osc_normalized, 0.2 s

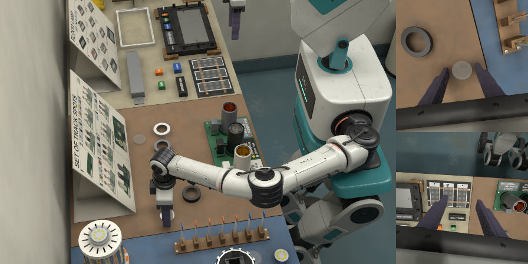R 310 -370 267, 0 0 -100, 0 100 0, 66. L 585 214 16, 1 0 -100, 9 100 0, 61. Base. Camera 571 1162 1422, -6 -67 -74, -100 9 0

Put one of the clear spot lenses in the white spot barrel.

[0.000, 0.000, 0.000, 0.000, 0.000, 0.000, -0.04, 0.000, -0.001, 0.000, 0.013, 0.006, 0.000, 0.34, 0.000, 0.000, 0.000]
